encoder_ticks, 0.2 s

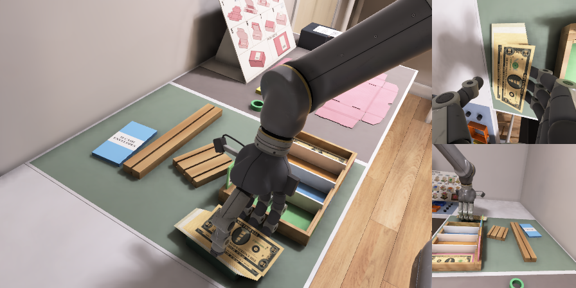R joints 23 8 23 129 9 48 73, 466 80 60, 6 30 -95, -19 -93 -31, 87, tips 0 -56 176, 30 54 178, 0 54 178, -30 54 178. Torso joints 599. Camera 330 522 602, 33 -73 -60, -87 -48 10
2307,2144,2314,3516,2154,2599,2876,87,0,-56,176,30,54,178,0,54,178,-30,54,178,599

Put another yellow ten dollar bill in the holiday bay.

2296,2127,2318,3501,2142,2630,2893,87,0,-56,176,30,54,178,0,54,178,-30,54,178,599
